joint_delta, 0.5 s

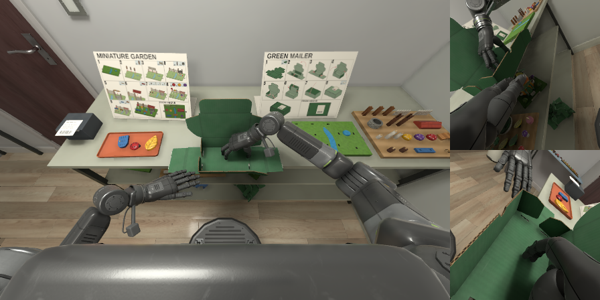R joints 46 32 -57 96 77 -68 -43, 415 -52 816, 1 1 -100, -1 100 1, 82, tips 15 -1 124, 23 94 126, 6 98 125, -10 41 65, -21 39 58. L joints -28 37 2 132 63 -59 -42, 248 187 792, 10 -16 -98, -52 83 -19, 30, tips 56 -104 74, 27 -144 96, 4 -153 102, -18 -145 97, -40 -123 86. Torso joints 305. Base. Head 0 55. Camera 75 1 1383, 55 0 -84, 0 -100 0

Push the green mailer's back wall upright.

R496497490491485500503499t501500500i500502500m500498501r500500500l500500500 L513359367559253447600499t500500500i500500500m500500500 B500500500
